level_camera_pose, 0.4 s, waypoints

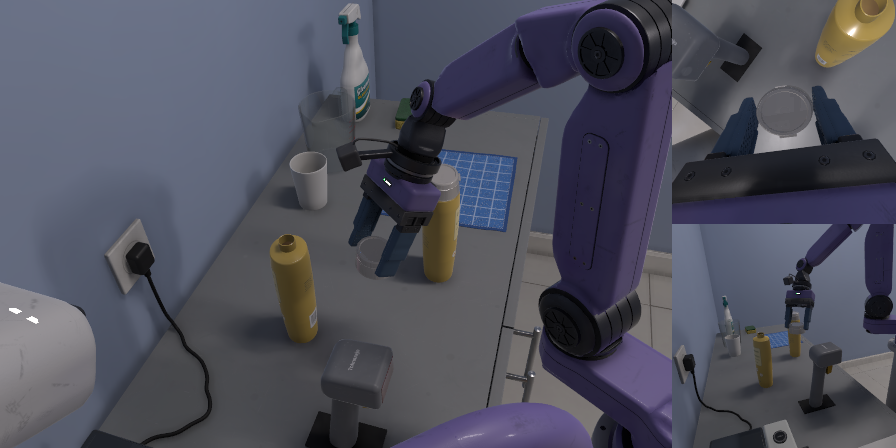R 6 566 587, -39 90 -22, -49 0 87, 60. Camera 780, -5 66 75, 100 8 0
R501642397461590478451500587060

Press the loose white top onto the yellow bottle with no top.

R482634409455589499497500600030
